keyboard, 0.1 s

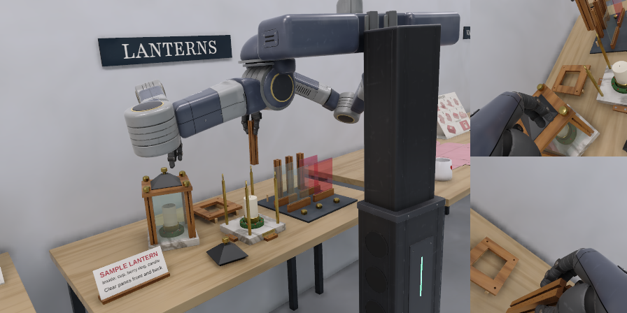R 46 248 1432, 0 100 0, -61 -1 79, 19, tips 14 32 126, 22 67 125, 4 66 125, -10 40 66, -21 39 59. L -203 266 1126, 1 100 0, -3 0 -100, 62, tips 15 -8 125, 24 -85 125, 6 -85 126, -10 -40 66, -21 -39 60. Base. Camera 591, -2 23 97, 100 8 0

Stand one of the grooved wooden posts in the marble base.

R> a4 r7 s12 x15 L> x1
